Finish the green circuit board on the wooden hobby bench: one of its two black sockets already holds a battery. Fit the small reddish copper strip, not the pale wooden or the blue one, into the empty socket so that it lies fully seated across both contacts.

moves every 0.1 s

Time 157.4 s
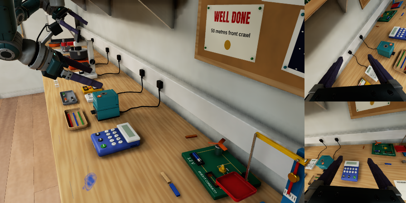C524 R461550415565552555550525417080e439470362 L414530557583555496469541414080e355510506

R500500500500500500493
R507498503499501501500 L500490500
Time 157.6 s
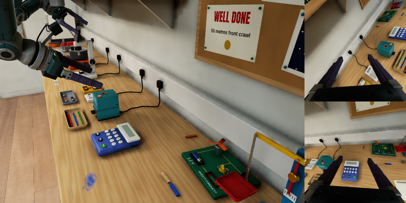C524 R462550415565553555550525417080e439470362 L414530557583555496469540414080e355510506

R518494509497502502486 L500476500
R530489515496502503500 L500462500
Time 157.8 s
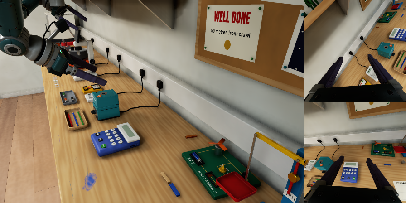C524 R466549417565555553548524416069e442469362 L414524558583555496469541414080e355510508

R538487519495503504486 L500456500
R543485521494503504500 L500456500e487491522
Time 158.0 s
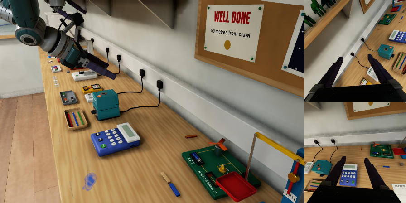C524 R472547420564558550547523414059e446465363 L414517557583556496469541414080e353509511

R544484522494504505493 L500460500e485489522
R544484521494504505500 L501471499e487490516
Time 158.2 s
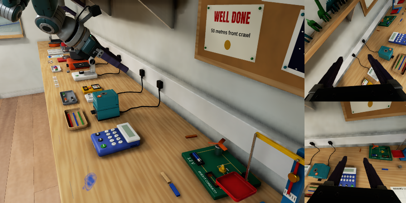C524 R484543426563563545543520412052e451462365 L414507557583556496469541414080e350506516

R543484521493504505500 L501486500
R542485520493504505493
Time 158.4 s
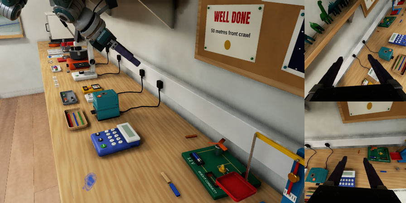C524 R493540430563567540540516410048e453461366 L414505557583556496469540414080e348505518

R540485519494504505500
R539486518495504505493
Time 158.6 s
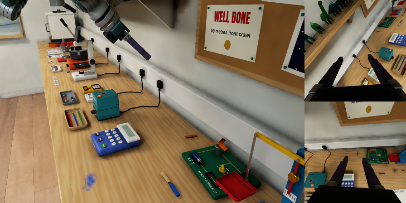C524 R501536434562570536537514408041e452465366 L414505557583555496469540414080e348505518

R539486519495503505500
R539486521494503505500
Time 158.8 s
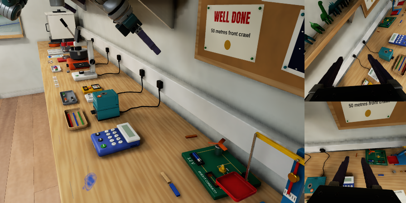C524 R509534438560574532534512407038e453472368 L414505557583555496469541414080e348505518

R541485522494503505500
R542484523494503505500
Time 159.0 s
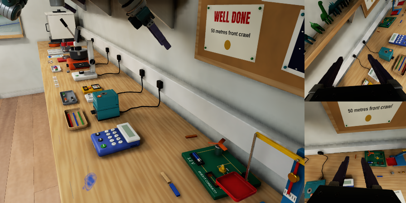C524 R515531441558577528532510406038e457481374 L414505557583555496469541414080e348505518

R544483523493503505500
R544483523493503504500
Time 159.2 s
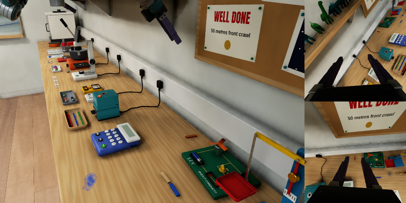C524 R524528446555580523530507405038e463485384 L414505557583555496469541414080e348505518

R543483522494504504500
R539484519495504503500
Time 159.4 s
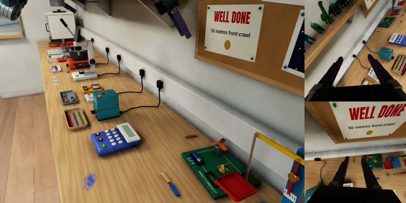C524 R535524452552583517527503404038e470486394 L414505557583555496469541414080e348505518

R535485516496503502500
R528488513497502501500
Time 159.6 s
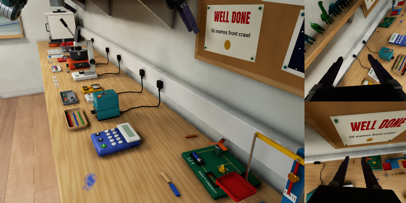C524 R541521455551585514525501403038e475483403 L414505557583555496469541414080e348505518

R517493507
hold
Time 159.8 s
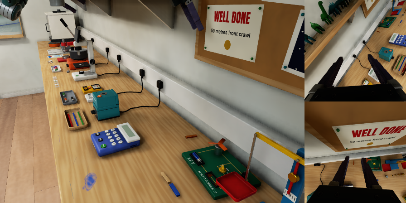C524 R544520456551585513525500403038e477482408 L414505557583555496469541414080e348505518

R502500498
hold
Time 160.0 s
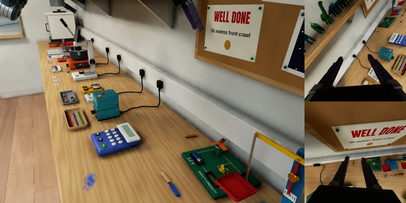C524 R544520456551585513525500403038e477482408 L414505557583555496469541414080e348505518

hold
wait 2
R501501499
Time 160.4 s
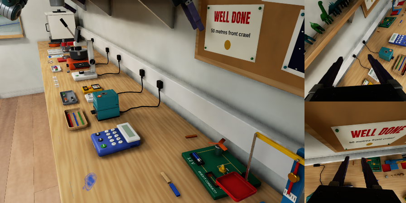C524 R544520456551585513525500403038e477482408 L414505557583555496469541414080e348505518

hold
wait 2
L500501500
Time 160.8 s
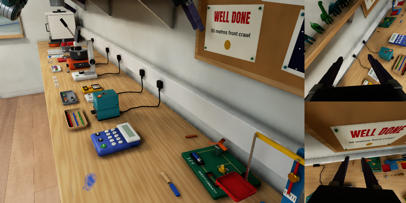C524 R544520456551585513525500403038e477482408 L414505557583555496469541414080e348505518

R500503500e500505503 L500503500
R500506500e500509503 L500507500e500507500
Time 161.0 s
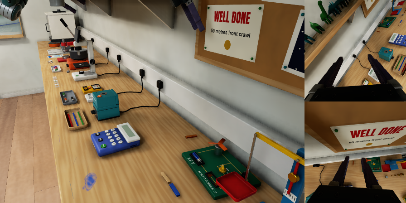C524 R545521456551585513525500403038e477482408 L414506557583555496469541414080e348505518

R500511500e500511502 L500510500e499510500
R500514500e500513501 L500513500e499514500
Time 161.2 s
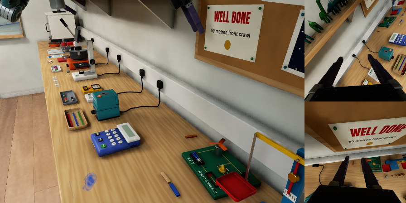C524 R545522456551585513524500403038e477485408 L414507557583555496469541414080e348507518

R500517501e501517501 L500517500e500517500
R500520501e500520501 L500521500e500521500
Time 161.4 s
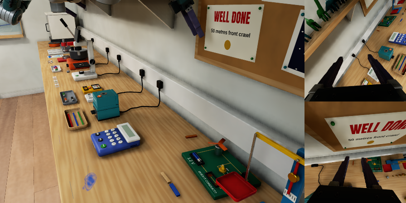C524 R545526456551585513524500403038e477488409 L414511557583555496469541414080e348511518

R500523500e500522501 L500523500e500522499
R500527500e499523500 L500526500e501523497
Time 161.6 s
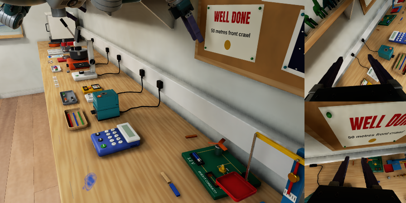C524 R545531456551585513524500403038e477493409 L414516557583555496469541414080e348515517

R500525500e500522500 L500525500e501522498
R500523500e500522500 L500524500e500522499
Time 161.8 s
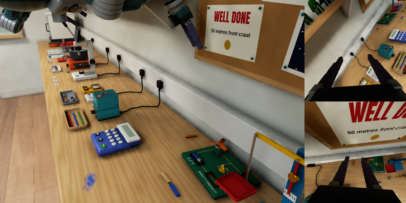C524 R545535456551585513525500403038e477497409 L414520557583555496469541414080e348520517

R500521500e500522500 L500522500e500522500
R500521500e500521500 L500521500e500521500
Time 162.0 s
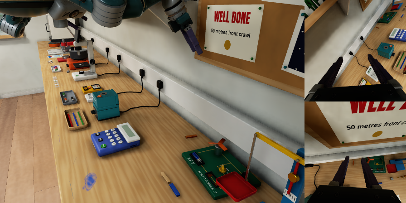C524 R545541456551585513525500403038e477502409 L414526557583555496469541414080e348524517

R500521500e500521500 L500521500e500521500
R500522500e500522500 L500522500e500522500
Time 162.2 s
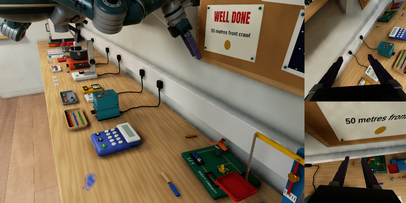C524 R545545456551585513525500403038e477506409 L414530557583555496469541414080e348529517

R500522499e500522500 L500522500e500522500
R500522500e500522500 L500521500e500522500
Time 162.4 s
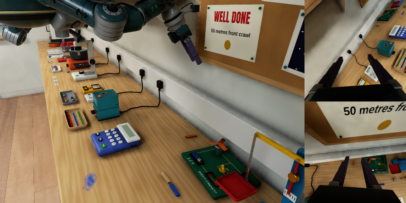C524 R545550456551585513525500403038e476511409 L414535557583555496469541414080e348533517

R500520500e501521501 L500520500e500521501
R500522500e500521501 L500522500e500522500
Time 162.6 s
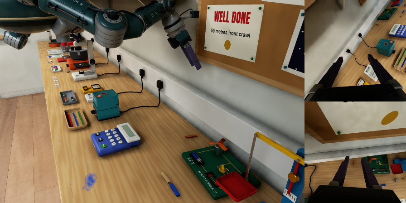C524 R545554456551585513525500403038e476515409 L414539557583555496469540414080e348538517

R500521500e500521500 L500522500e500521500
R500522500e500521500 L500522500e500521500
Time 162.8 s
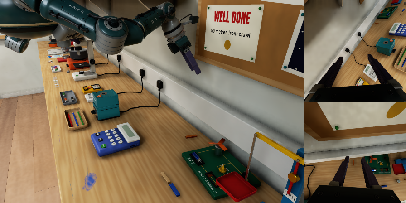C524 R545559456551585513525500403038e476519409 L414544557583555496469541414080e348542517

R500521500e500521500 L500521500e499521501
R500521500e501521500 L500521500e499522501
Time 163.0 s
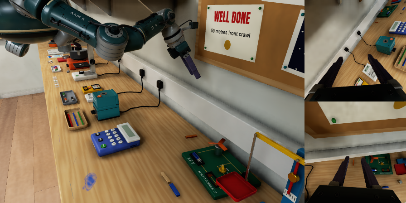C524 R545562456551585513525500403038e476524409 L414547557583555496469541414080e348546517

R500522500e500522501 L500522500e500522500
R500522500e500522501 L500522500e500522500
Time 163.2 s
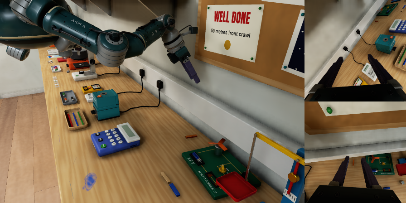C524 R545566456551585513525500403038e477528409 L414551557583555496469541414080e348551517

R500522500e500522501 L500522500e500522500
R500521500e500521500 L500521500e500522501
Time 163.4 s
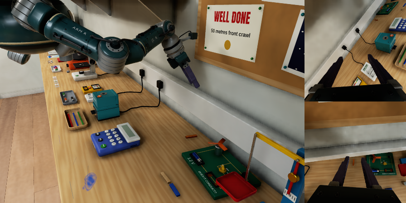C524 R545572456551585513525500403038e476533409 L414557557583555496469541414080e348555517

R500521500e500521500 L500521500e500522501
R500523500e500522500 L500522500e500522500
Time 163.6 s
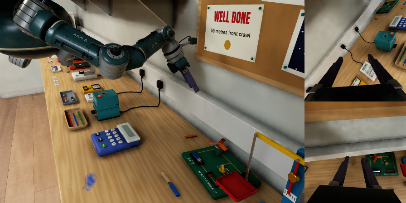C524 R545576456551585513525500403038e477537409 L414561557583555496469540414080e348560517

R500522500e500522501 L500522500e500522500
R500521500e500522501 L500522500e500522500
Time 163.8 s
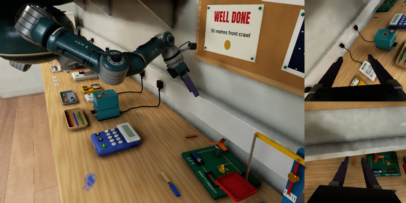C524 R545580456551585513525500403038e476542409 L414565557583555496469541414080e348564517

R500521500e500521500 L500522500e500522500
R500522500e500521500 L500522500e500522500
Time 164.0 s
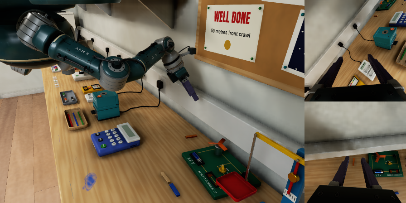C524 R545585456551585513525500403038e477546409 L414570557583555496469541414080e348569517

R500522500e500522500 L500521500e500522501
R500521500e500522500 L500521500e500522501
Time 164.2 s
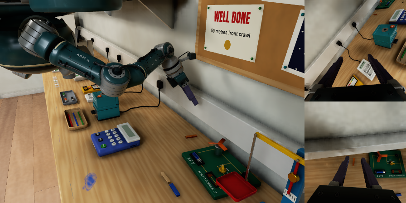C524 R545590456551585513525500403038e477551409 L414575557583555496469540414080e348573517

R500522500e500522500 L500522500e500522500
R500522500e500522500 L500523500e500522500
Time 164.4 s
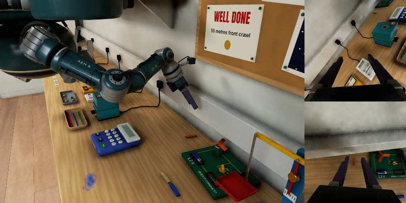C524 R545594456551585513525500403038e477555409 L414579557583555496469541414080e348578517

R499523499e500522500 L499523500e500522500
R500522500e500522500 L499522500e500522500
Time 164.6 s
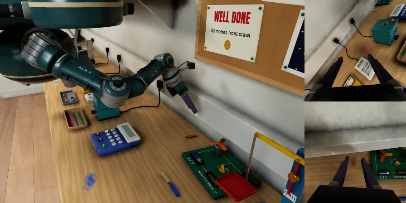C524 R545598456551585513525500403038e477560408 L414583557583555496469541414080e348582517

R500522500e500522501 L500521500e500522501
R500522500e500522501 L500522500e500522500
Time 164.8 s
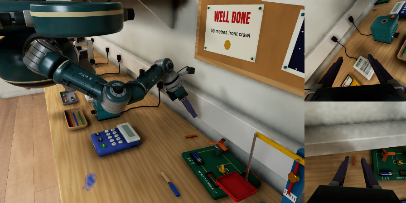C524 R545602456551585513525500403038e477564409 L414587557583555496469540414080e348587517

R500521500e500521500 L500521500e500521500
R500521500e500521500 L500522500e500521500
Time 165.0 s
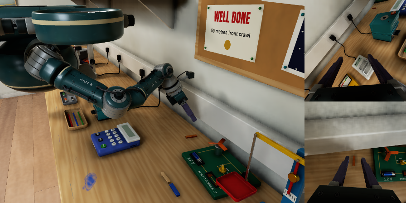C524 R545608456551585513525500403038e476568409 L414593557583555496469541414080e348591517

R500520500e501520501 L500520500e499521501
R500518500e501520501 L500517500e499521503
